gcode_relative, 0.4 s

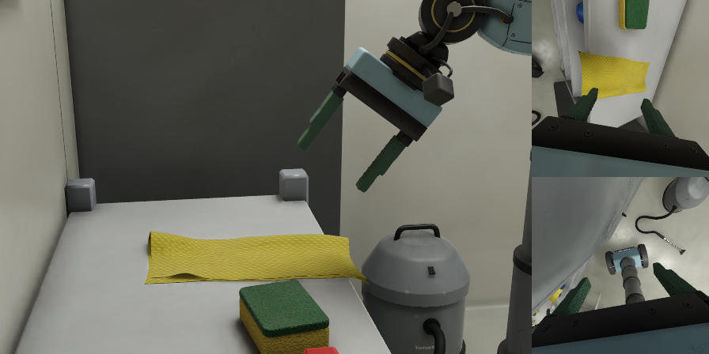R 357 12 1293, 0 0 -100, 0 -100 0, 110. L 133 504 1086, 45 38 -80, 63 50 59, 76. Camera -294 1190 1314, 59 -76 -29, -79 -61 -1

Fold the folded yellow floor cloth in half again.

T2 G91 G1 X-10.6 Y-11.0 Z-27.3 A4.0 B-5.0 C1.5 S76.2
